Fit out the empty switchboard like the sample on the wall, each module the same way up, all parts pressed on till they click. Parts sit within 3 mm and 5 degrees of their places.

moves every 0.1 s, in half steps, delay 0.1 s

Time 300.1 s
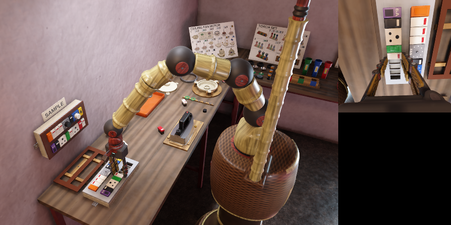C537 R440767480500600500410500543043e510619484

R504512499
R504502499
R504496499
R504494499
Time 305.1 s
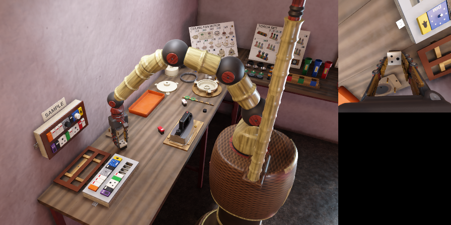C537 R434766535500600500421500439043e509624513

R516444427500544500500
R518456400498562498500
R521470383498572498500
R523480381498576500500
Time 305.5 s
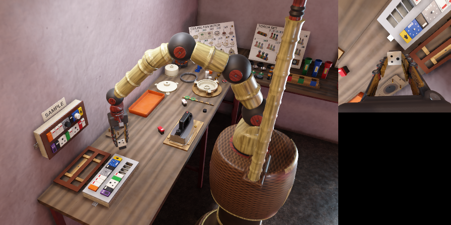C537 R437755521500600501406500467043e515614505

R524490387498574500500
R522494398498566500500
R518498417498554500500
R513500436498544500500
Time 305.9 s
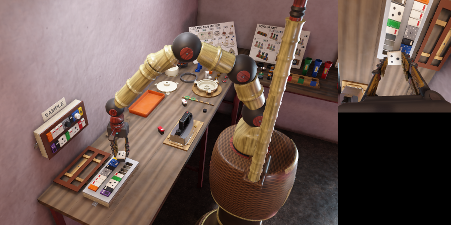C537 R441752496500600501402500520043e518610492

R510510457498530500500
R507522474498518500500
R504528489
R504522497
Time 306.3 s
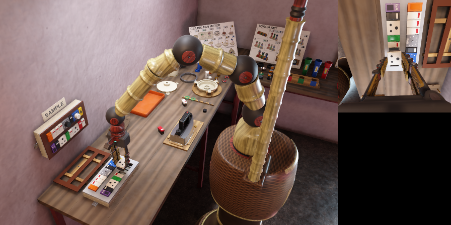C537 R442755486500600501410500543043e518610487

R502510502
hold
hold
hold
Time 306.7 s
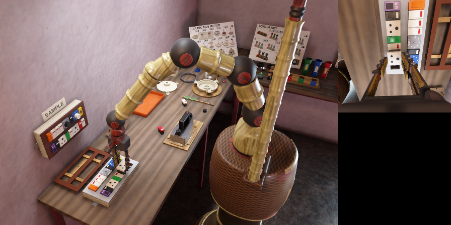C537 R442759485500600500410500543043e516612487

R502502500
R502508500
R502512500
R502514502
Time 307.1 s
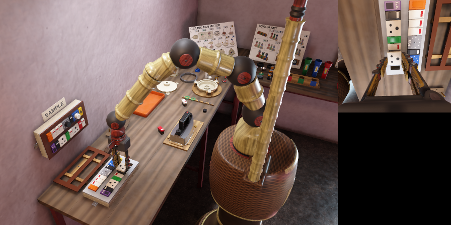C537 R443760485500600500410500543043e515613487

R502516502
R502518502
R504522501
R504526499
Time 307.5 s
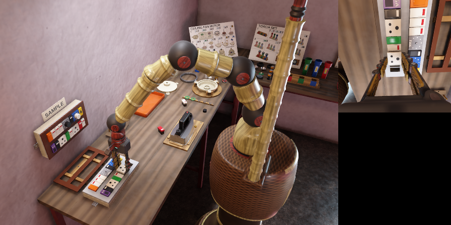C537 R442764485500600500410500543043e514615487

R504526499
R504532501
R502530502
R504526501
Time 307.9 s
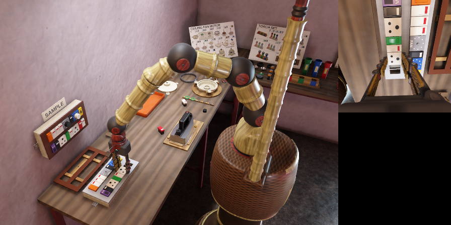C537 R442766485500600501410500543043e512618487

hold
Re480514502
hold
hold
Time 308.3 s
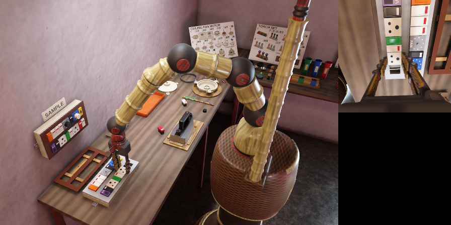C537 R442766485500600501410500543043e511618487

R504528501
R504530501
R504534501
R504536501
hold
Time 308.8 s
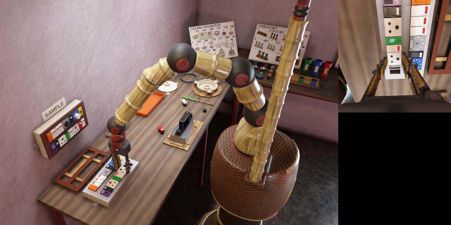C537 R442766485500600500410500543043e511618487

hold
R504518501
R504502501
R504496501
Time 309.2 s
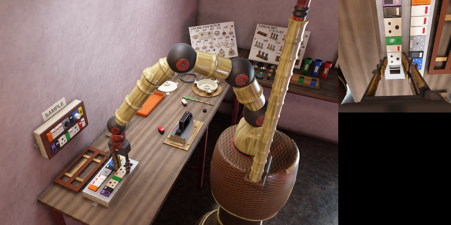C537 R442766485500600500410500543043e511618487

R504494501
hold
hold
hold
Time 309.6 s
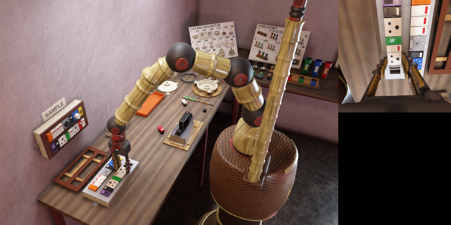C537 R442766485500600500410500543043e512616487

hold
R504494501500500500515
R504496501
hold
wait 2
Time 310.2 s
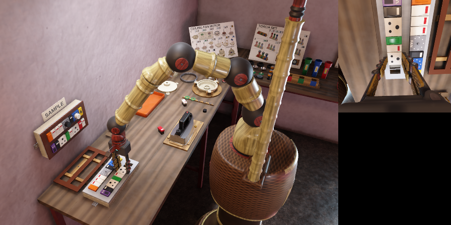C537 R443766485500600500410500543051e512616487

hold
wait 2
R502496500
hold
hold
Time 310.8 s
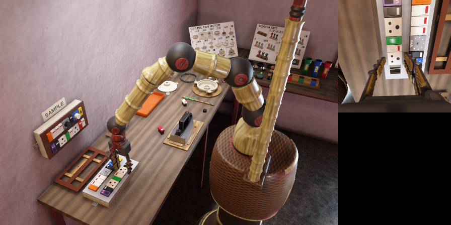C537 R443766485500600500410500543058e512616487

R505476505500498500500
R509458513500490500500
R522452538500466500500
R540464565500442500500
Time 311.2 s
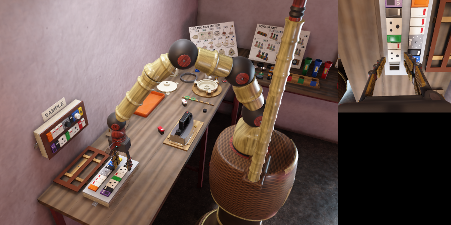C537 R443761487500600500407500537058e515613487

R546474585500426500500
R549484592500418498500
R550488594500416498500
R550488594502414500500
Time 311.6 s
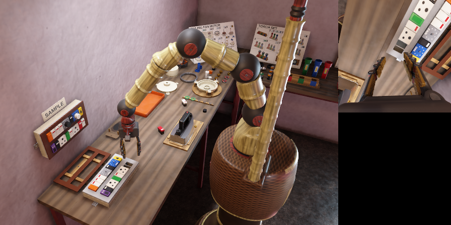C537 R453756505500600499401500483058e522607496

R550486594502414500500
R554486593502414500500
R552486594502414500500
R552486594502414500500
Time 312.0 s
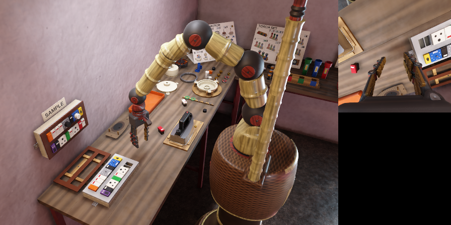C537 R464754525499600499431499427058e528603506

R550488594502414500500
R550488594504414499500
R550488594504414499500
R550488594502414500500
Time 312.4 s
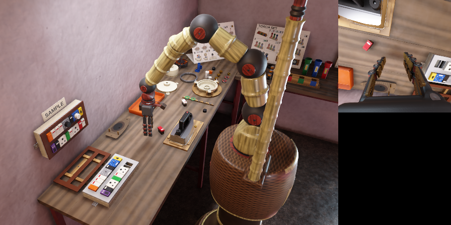C537 R474752545499600499488499401058e535601515

R549496588502418498500
R543504581504426497500
R532526559502446500500
R520542539502466500500
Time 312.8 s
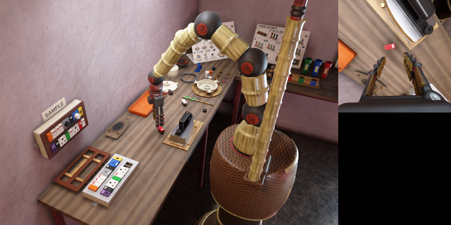C537 R484752563500600499544500410058e540601525

R510542518502482500500
R501528504
R502512498
hold
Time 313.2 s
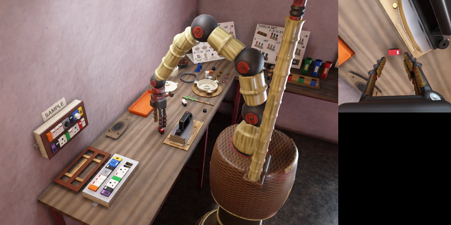C537 R485761567500600499554499416058e537606530

hold
hold
hold
R500498500
R500498498
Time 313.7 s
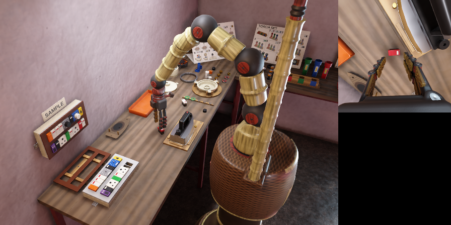C537 R485761567500600500554500416058e537606530

R500498498
hold
hold
R500520500
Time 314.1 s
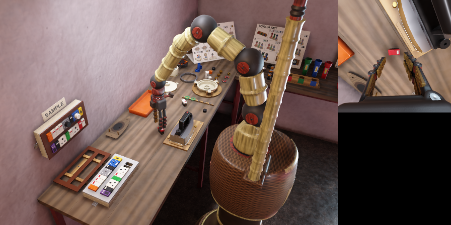C537 R485761566500600500554500416058e537607530

R500540500500498500500
R502544498
R500532500500498500475
R502518500
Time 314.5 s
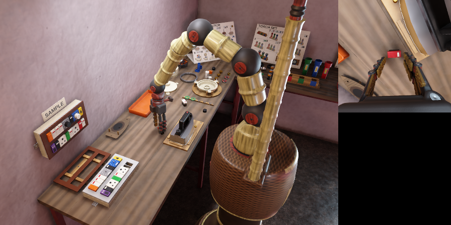C537 R485769566500600500554499416058e533611532

R502506500
hold
R502498498
hold
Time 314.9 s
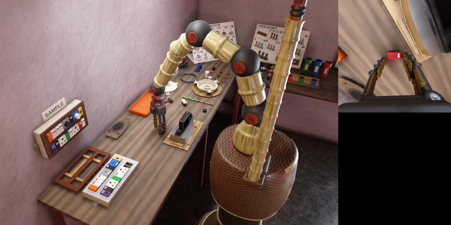C537 R485771566500600500555500416051e532613533

R502498500
hold
hold
hold
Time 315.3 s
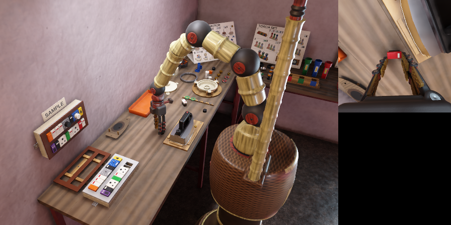C537 R485771566500600500555499416044e532613533

hold
hold
R504496499
hold
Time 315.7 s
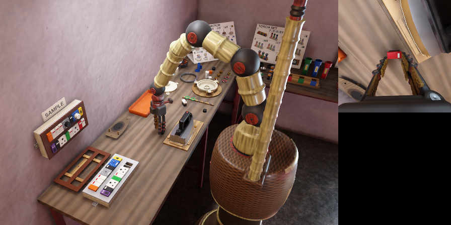C537 R485771566500600500555499416043e532613533

hold
hold
R502472500
R502442498
R502406498500502502500
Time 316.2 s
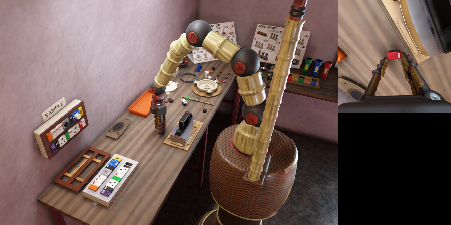C537 R485770566500600500555499416043e533612532

R500386492500508500500
R491398475500524500500
R481430455500544498500
R469466437498564498500
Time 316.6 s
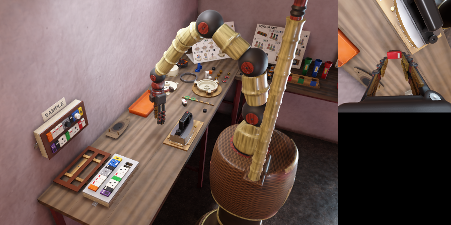C537 R484749564499600501548501412043e542599524

R460490424498578498500
R459506419498584500500
R458508417498586502500
R461510418498586502500
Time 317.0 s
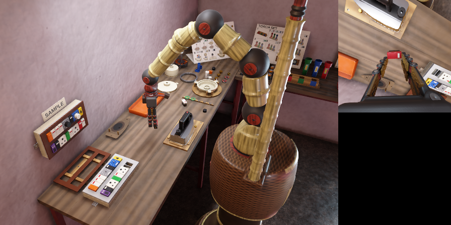C537 R476745549501600501495501400043e539598516

R461510418498586502500
R461512418498586500500
R459510421498586500500
R459510421498586502500
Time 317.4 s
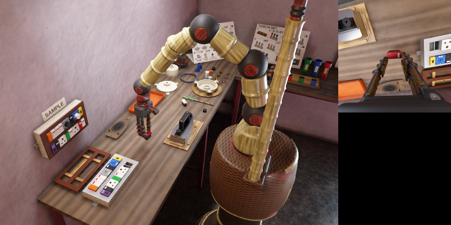C537 R467748531501600501436501423043e533599509

R461510418498586502500
R461510418498586502500
R461510420498586502500
R460510424498584502500
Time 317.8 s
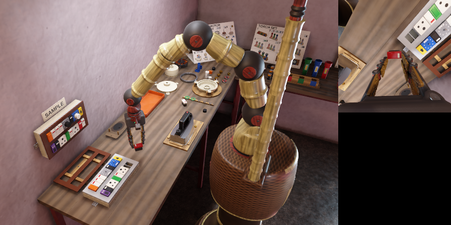C537 R457751514501600501403501476043e527603501

R463510430498578502500
R472514442498564502500
R481520457498548502500
R489522476498528502500
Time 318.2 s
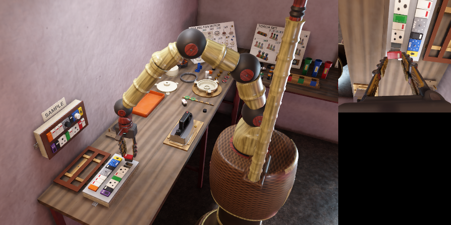C537 R449754498501600501405500532043e521607493

R498522490
R502510500498502500500
hold
R502496502
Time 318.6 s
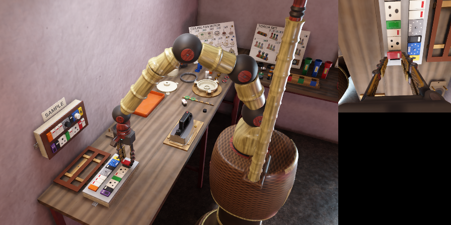C537 R448759495500600500410500544043e518610492

hold
hold
R502500500
R502506502
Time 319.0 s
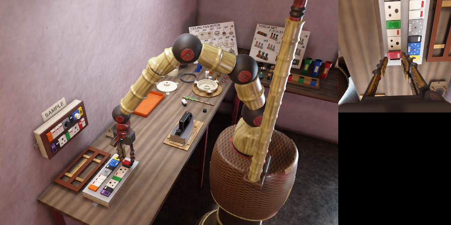C537 R447759495500600500410500544043e518610492

R502512502
R502514502
R502516500500500502500
R502520500
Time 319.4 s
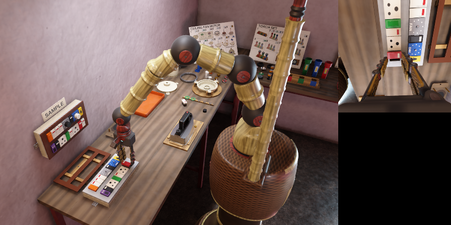C537 R447763495500600500410500544043e516613492

R502522500
R502528500
R502526500
R502530500
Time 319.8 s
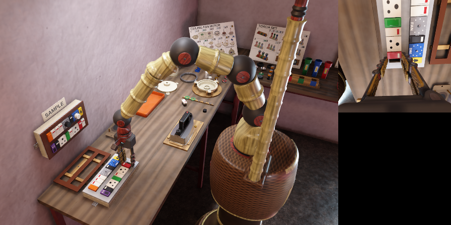C537 R447765495500600500410500543043e515614492

R502532500
R502534498
hold
hold
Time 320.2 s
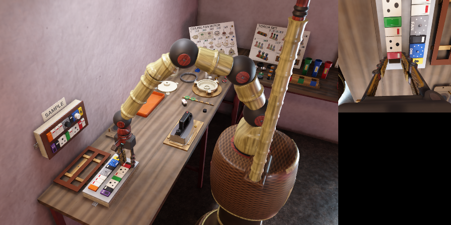C537 R447767495500600500410500543043e514616492

R504512499
R504502499
R504496499
R504494497
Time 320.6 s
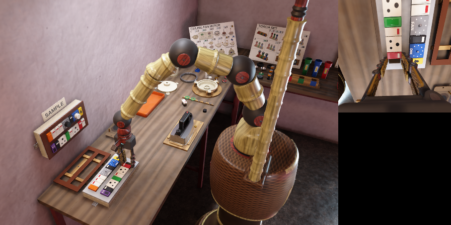C537 R447767495500600500410500543043e514615492

hold
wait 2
R502494500500500500515
R502496500
hold
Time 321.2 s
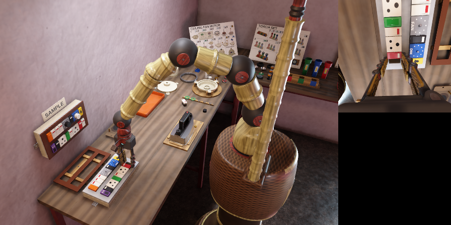C537 R447767495500600500410500544043e515615492

hold
hold
hold
hold
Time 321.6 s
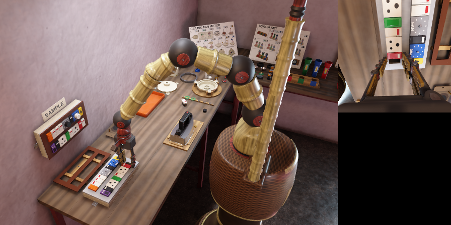C537 R447767495500600500410500543056e514615492

hold
hold
hold
hold
R505476505500498500500
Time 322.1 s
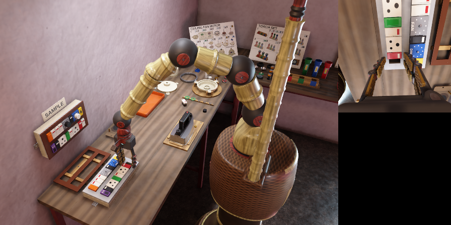C537 R447767495500600500410500543058e515615492

R511456514500494500500
R528450547500478500500
R547462582500462500500
R557472607500450500500
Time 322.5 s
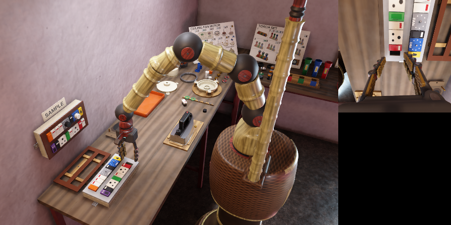C537 R451759502500600500406500533058e519610494

R562478614500446500500
R562482616500444498500
R562482616502444500500
R562482616502444500500
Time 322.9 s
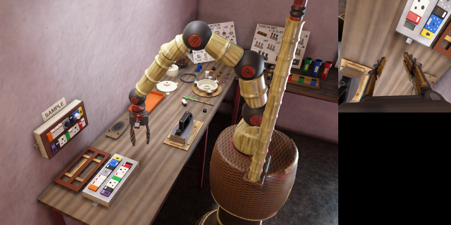C537 R464755526500600499400500493058e528604506

R563482618504444499500
R563484618504444497500
R563484618502444498500
R563488618502442500500
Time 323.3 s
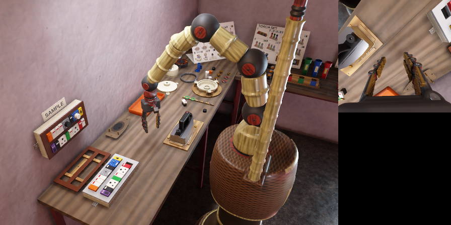C537 R477752551500600499412499453058e536601518

R563494620502442500500
R563496620504444499500
R563496620504444499500
R561496618504444497500
